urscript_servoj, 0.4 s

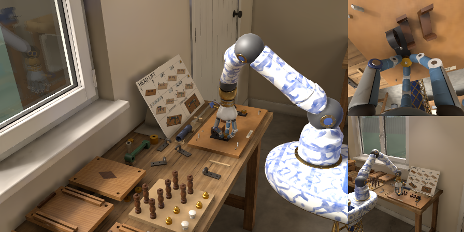R joints -18 46 -48 114 52 44 80, 456 -140 44, 0 0 -100, -79 -62 -1, 19, tips 0 -18 146, 18 7 146, -12 9 146. Torso joints 519. Base. Camera -14 1174 893, 43 -77 -47, -88 -46 -5
servoj([-0.3170, 0.8033, -0.8377, 1.9973, 0.8993, 0.7609, 1.3990])
rq_move(221)
set_thumb([0.000, -0.018, 0.146])
set_index([0.018, 0.007, 0.146])
set_middle([-0.012, 0.009, 0.146])
set_torso([0.519])
set_base([0.000, 0.000, 0.0000])

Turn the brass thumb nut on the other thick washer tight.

servoj([-0.3625, 0.8428, -0.9030, 1.9923, 0.9557, 0.8069, 1.7184])
rq_move(247)
set_thumb([0.000, -0.002, 0.139])
set_index([-0.005, 0.000, 0.134])
set_middle([0.001, -0.003, 0.136])
set_base([0.000, 0.000, -0.0003])
